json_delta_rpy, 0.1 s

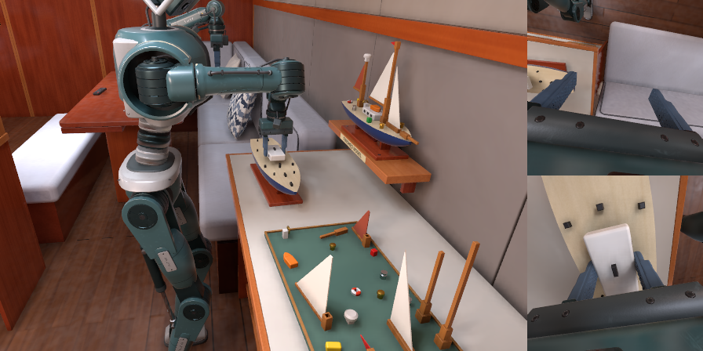R 371 99 123, -1 0 -100, -99 -14 1, 54. L 174 458 360, 1 -1 -100, 0 100 -1, 110. Base. Camera 203 -1104 629, 10 89 -44, 99 -10 2

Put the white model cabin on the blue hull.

{"right": {"position": {"x": 0.4, "y": -0.3, "z": -1.9}, "grip": 0.40}}
